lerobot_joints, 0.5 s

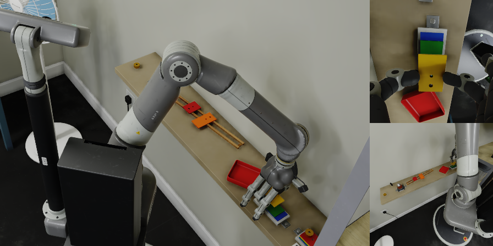R joints 47 24 -39 108 0 64 113, 153 -488 944, -1 1 -100, -72 70 1, 37, tips 0 -31 158, 30 94 176, 0 29 160, -30 95 176. Torso joints 691. Base. Camera -862 -267 2268, 69 6 -72, 17 -98 8
{"j1.pos": 46.5, "j2.pos": 23.5, "j3.pos": -39.2, "j4.pos": 108.4, "j5.pos": 0.1, "j6.pos": 64.4, "j7.pos": 112.9, "grip.pos": 24, "thumb_x.pos": 0.0, "thumb_y.pos": -31.0, "thumb_z.pos": 158.2, "index_x.pos": 30.3, "index_y.pos": 94.5, "index_z.pos": 176.2, "middle_x.pos": 0.0, "middle_y.pos": 28.8, "middle_z.pos": 160.3, "ring_x.pos": -30.3, "ring_y.pos": 94.8, "ring_z.pos": 175.9, "t1.pos": 690.6, "forward.pos": 0.0, "left.pos": 0.0, "turn_left.pos": 0.0}

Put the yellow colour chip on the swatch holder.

{"j1.pos": 47.7, "j2.pos": 24.6, "j3.pos": -37.5, "j4.pos": 108.4, "j5.pos": 0.2, "j6.pos": 63.2, "j7.pos": 113.8, "grip.pos": 14, "thumb_x.pos": 0.0, "thumb_y.pos": -23.6, "thumb_z.pos": 154.8, "index_x.pos": 30.3, "index_y.pos": 95.3, "index_z.pos": 176.0, "middle_x.pos": 0.0, "middle_y.pos": 16.4, "middle_z.pos": 155.5, "ring_x.pos": -30.3, "ring_y.pos": 95.2, "ring_z.pos": 175.8, "t1.pos": 691.0, "forward.pos": 0.0, "left.pos": 0.0, "turn_left.pos": 0.0}
